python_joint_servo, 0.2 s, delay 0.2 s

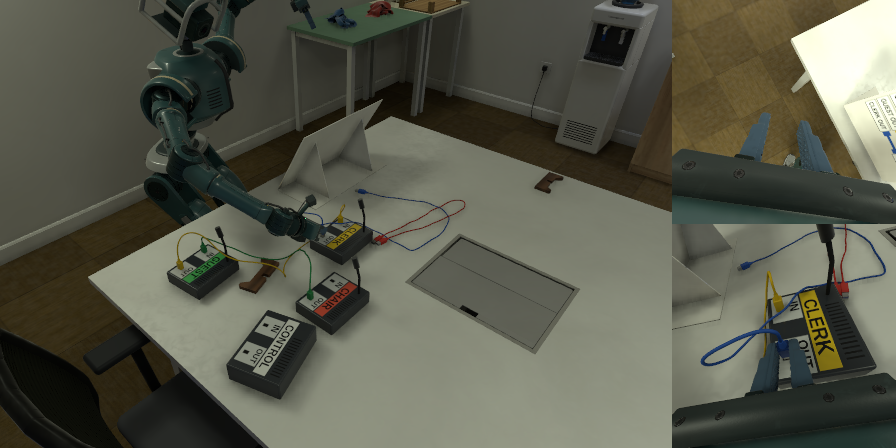R joints 78 59 -106 55 -17 59 80, 567 -381 79, 37 72 -59, 89 -45 0, 14. L joints 39 118 -11 100 110 -91 21, 327 533 433, 39 14 -91, 34 -94 0, 35. Torso joints 341. Base. Camera 853 -1541 983, -16 79 -60, 98 20 0
right.servo_j([1.366, 1.030, -1.858, 0.958, -0.304, 1.032, 1.399])
right.gripper.move(0.014)
left.servo_j([0.672, 2.065, -0.195, 1.737, 1.921, -1.594, 0.368])
left.gripper.move(0.035)
torso.move(0.341)
base.move(0.000, 0.000, 0.000)

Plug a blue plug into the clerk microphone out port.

right.servo_j([1.357, 1.023, -1.857, 0.947, -0.302, 1.031, 1.392])
right.gripper.move(0.008)
left.servo_j([0.667, 2.065, -0.191, 1.736, 1.921, -1.594, 0.369])
